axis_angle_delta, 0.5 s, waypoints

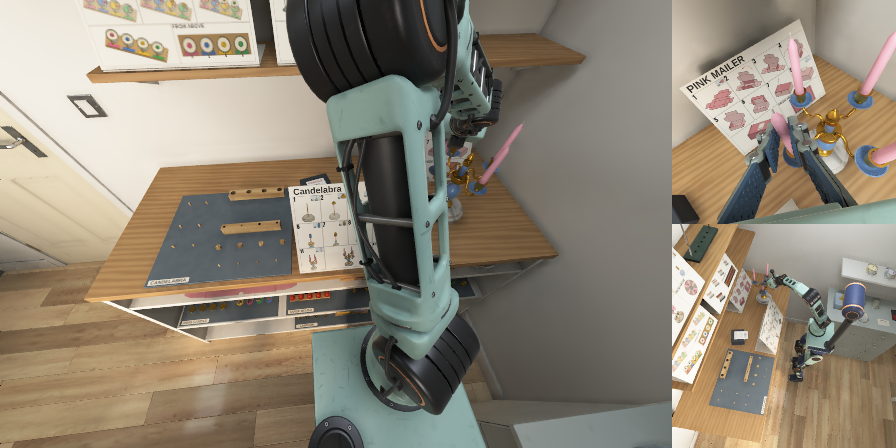R 560 -282 337, 66 -37 -66, -46 -88 3, 15. Base. Head -7 53. Camera -7 127 716, 60 -7 -80, -11 -99 0

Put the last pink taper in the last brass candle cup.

position: 0.0 -0.1 -1.2; rotation: -0.70 -0.55 -0.45 0.1; gripper: 3.2
